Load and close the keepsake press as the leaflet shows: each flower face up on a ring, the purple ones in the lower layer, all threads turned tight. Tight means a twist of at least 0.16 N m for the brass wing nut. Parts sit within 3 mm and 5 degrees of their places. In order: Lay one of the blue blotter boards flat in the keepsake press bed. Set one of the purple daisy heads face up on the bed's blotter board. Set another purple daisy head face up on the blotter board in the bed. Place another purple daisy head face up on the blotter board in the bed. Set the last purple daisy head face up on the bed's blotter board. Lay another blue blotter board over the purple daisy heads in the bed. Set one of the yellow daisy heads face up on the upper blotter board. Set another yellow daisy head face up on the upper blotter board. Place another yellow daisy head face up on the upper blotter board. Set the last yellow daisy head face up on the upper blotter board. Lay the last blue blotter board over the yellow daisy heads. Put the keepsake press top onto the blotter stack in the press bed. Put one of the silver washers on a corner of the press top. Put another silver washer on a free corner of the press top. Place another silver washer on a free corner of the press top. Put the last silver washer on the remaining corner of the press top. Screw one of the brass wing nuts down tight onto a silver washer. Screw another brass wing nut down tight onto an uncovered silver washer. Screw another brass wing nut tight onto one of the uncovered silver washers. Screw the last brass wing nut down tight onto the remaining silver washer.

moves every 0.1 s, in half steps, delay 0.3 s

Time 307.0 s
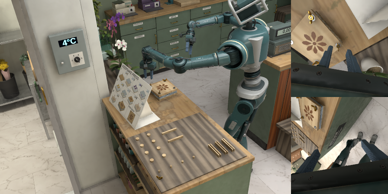C532 R566742774483582445531557576110e649691817 L485754712496600503407495537036e538706658

L477418413511470503500
L476424405513468502500
L475436401513466502500
L475448395513464500500
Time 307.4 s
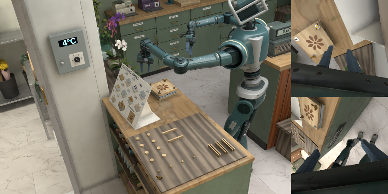C532 R566742774483582445531557576110e649691817 L480733696490599510402488516036e537698642

L478462388513464496500
L478476381513462496500
L482494380511460495500
Re502500499 L485506379508460491500e525494449
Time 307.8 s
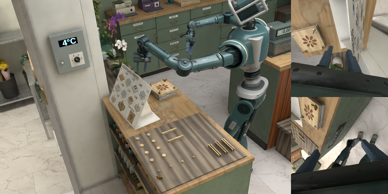C532 R566742774483582445531557576110e649691817 L475719672485598516402487488036e540694627

L489520378505460490500
L494532379504460491500
L499544384501460489500
L502550387499460488500
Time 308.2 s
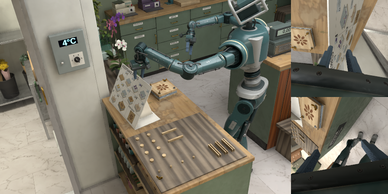C532 R566742774483582445531557576110e649691817 L472718645485597520410494458036e545693615

L507560388496460487500
L510566393494462485500
L515572394490462486500
L518576397488462487500
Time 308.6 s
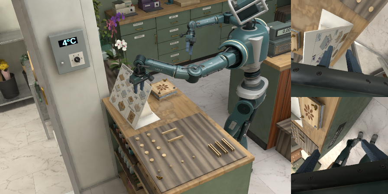C532 R566742774483582445531557576110e649691817 L472728619488598516427502432036e550694607

L523578400485462486500
L522574410483466486500
L513544446490480493500
L506514484
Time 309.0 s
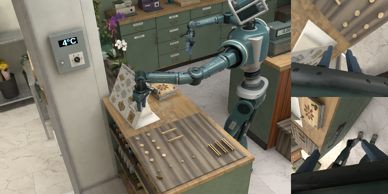C532 R566742774483582445531557576110e649691817 L476745596495600506450503413036e552697604

hold
L498498501498500501500
L498500501
hold
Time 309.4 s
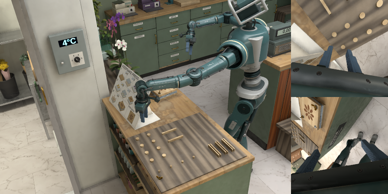C532 R566742774483582445531557576110e649691817 L479753586500600500462500408036e551699606

hold
hold
B497503500
B493507500
B487512500
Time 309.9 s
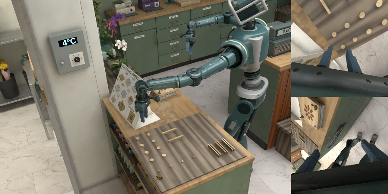C532 R566742774483582445531557576110e649691817 L479753586500600499462499407036e551699606

B482517500
B478521501
B474525501
B470529500
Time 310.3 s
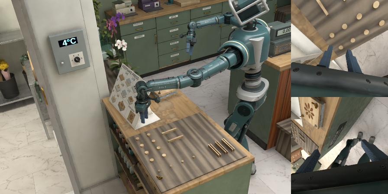C532 R566742770483582445531557576110e650691813 L479753583500600499462499408036e552699602

B467532500
B465534501
B464534501
B463535501
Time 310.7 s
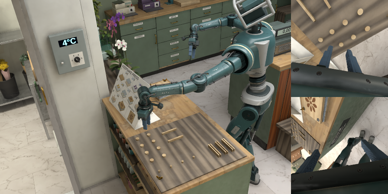C532 R569742754483582445531557576110e653691797 L483753567500600499462499407036e555699586

B463536500
L500500500 B463536500
B464534501
B466532501
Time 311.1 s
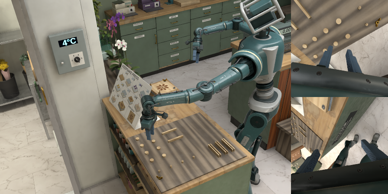C532 R574742732483582445530557576110e657691776 L487753544500600499462499407036e560699564

B469529500
B473526500
B477522501
B482518501
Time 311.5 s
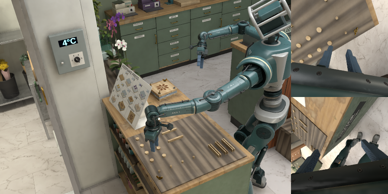C532 R578742710483582445530557576110e662691754 L492753522500600499463499407036e565699542

B486513500
B491509500
B496504500
hold
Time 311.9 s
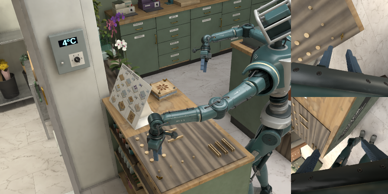C532 R581742695483582445530557576110e665691739 L495753507500600499463499407036e568699527

hold
hold
hold
hold
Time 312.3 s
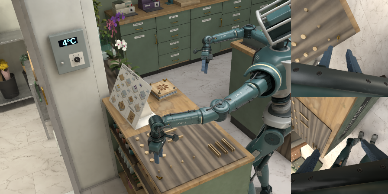C532 R582742692483582445530557576110e665691736 L496753504500600499463499407036e569699524

R500506500e500506500 L500506500e500506500
R500520500e500518500 L500518500e500520500
R500534500e500534500 L500534500e500534500
R500544500e500544500 L500546500e500542500
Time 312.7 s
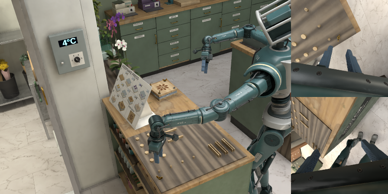C532 R582742692483582445530557576110e665691736 L496753504500600499463499407036e568699524

R500550500e500546500 L500552500e500544500
R500548500e500544500 L500548500e500542500
R500544500e500542500 L500542500e500542500
R500540500e500540500 L500538500e500540500
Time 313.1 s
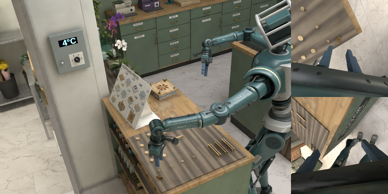C532 R582749692483582445530557576110e665698736 L496760504500600499463499407036e569706524

R500536500e499536498 L501536502e500538500
R500530500e500530500 L500530500e500532500
R500528500e500530500 L500530500e500528500
R500530500e500530500 L500530500e500528500
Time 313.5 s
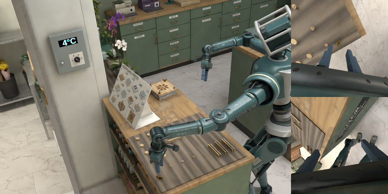C532 R582760692483582445530557576110e665707736 L496770504500600499463499407036e568715524

R500528500e500528500 L499526498e500528500
R500518500e500526500 L500518500e499528498
R500508500 L500508500
hold
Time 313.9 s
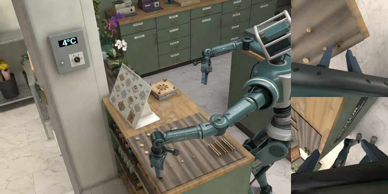C532 R582767692483582445530557576110e665714736 L496777504500600499463499407036e569722524

hold
R500502500
hold
L499506502500498500492
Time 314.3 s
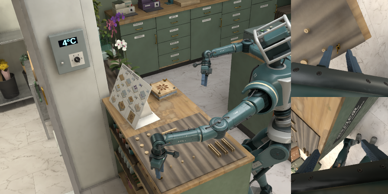C532 R582769692483582445530557576110e665718736 L496779504500600499463499407036e568726524

L495526506502494499500
L493540506502490499500
L495540506
L499528502
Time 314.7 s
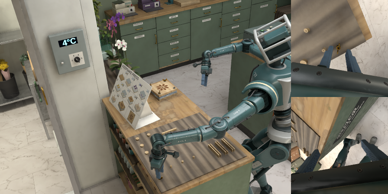C532 R582769692483582445530557576110e665718736 L496780505500600499464499407029e568726524

L498514501
hold
hold
L500500500500500500472
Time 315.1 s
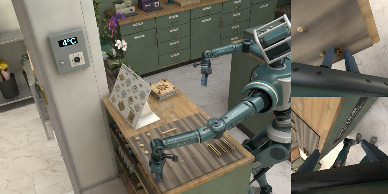C532 R582769692483582445530557576110e665718736 L495788506500600500467500406028e567729527

hold
hold
hold
hold
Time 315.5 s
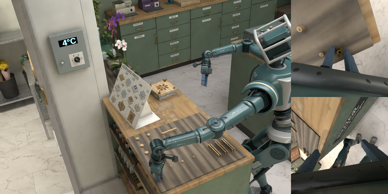C532 R582769692483582445530557576110e665718736 L495788506500600500467500406021e566729528

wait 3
R517500508 L502470506499498498500
R536500517 L502444520503496497500
R544500521 L507448565511488495500
R539500518 L509466608516478491500
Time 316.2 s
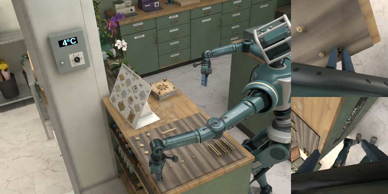C532 R582769692483582445530557576110e665718736 L495788506500600500467500406013e566729528

R521500508 L512476626516476489500
R507500502 L517478628515476487500
L519480630513474488500
L520482632511474488500e493502510
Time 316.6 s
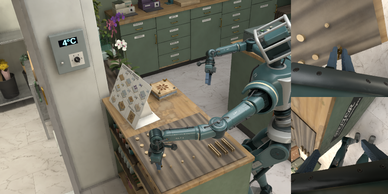C532 R590769696483582445530557576110e674718739 L496778519503600507477507403013e568727525

L522484631509476489500
L522484631507476490500
L525488628503476489500
L527488628501476489500
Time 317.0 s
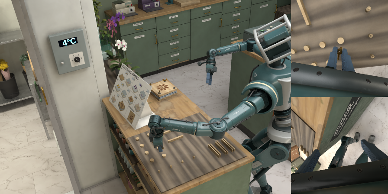C532 R591769697483582445530557576110e675718739 L499773547509598516497517401013e568728526

L526486626502476491500
L528488625500476492500
L530490623498476492500e478504552
L530490625498476492500e476500561
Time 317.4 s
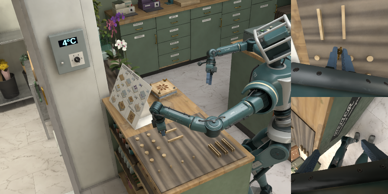C532 R591769697483582445530557576110e675718739 L505770576513597521516518403013e564730533

L532490622496474493500
L534492621494474493500
L535494621493474496500
L537494618491472496500
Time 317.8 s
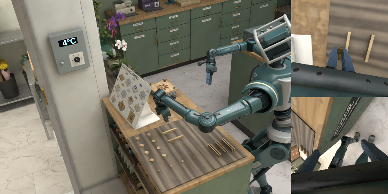C532 R591769697483582445530557576110e675718739 L511768604514597522535516408013e558731545

L539494618491472498500
L540494615492472500500
L543494617488468501500e505484596
L545496616486466502500e512476605
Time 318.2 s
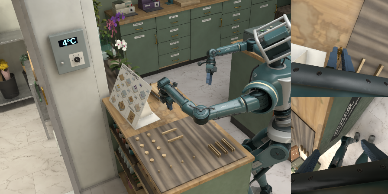C532 R591769697483582445530557576110e675718739 L518766631514597519554508416013e555732564

L546496614487466504500
L549494611485464506500
R500500500 L552494608482462511500
L552496599483462513500
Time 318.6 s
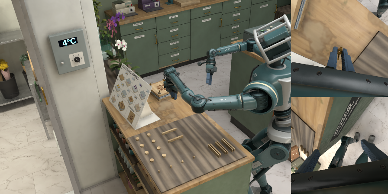C532 R591769697483582445530557576110e675718739 L528765657510599513573502431013e556729586

L532498559490476509500
L509500518
hold
hold
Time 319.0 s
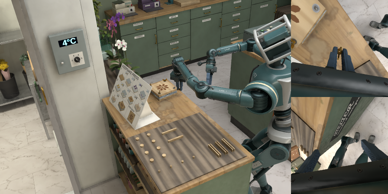C532 R591769697483582445530557576110e675718739 L539764681501600501589499454013e566723613

hold
hold
L500500500
R501500502
